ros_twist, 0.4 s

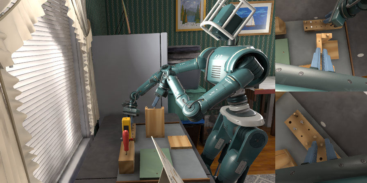R 628 -146 810, 23 39 -89, 86 -51 0, 22. L 454 -71 978, 43 -16 -89, -35 -94 0, 6. Base. Camera 555 1122 1351, 0 -97 -23, -100 1 -4

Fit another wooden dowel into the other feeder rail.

right_twist: {linear: {x: 0.000, y: 0.000, z: -0.019}, angular: {x: 0.00, y: 0.00, z: 0.00}}
right_gripper: {position: 0.001}
left_twist: {linear: {x: 0.003, y: -0.002, z: -0.029}, angular: {x: 0.00, y: 0.00, z: 0.00}}
left_gripper: {position: 0.000}
cmd_vel: {linear: {x: 0.000, y: 0.000}, angular: {z: 0.000}}
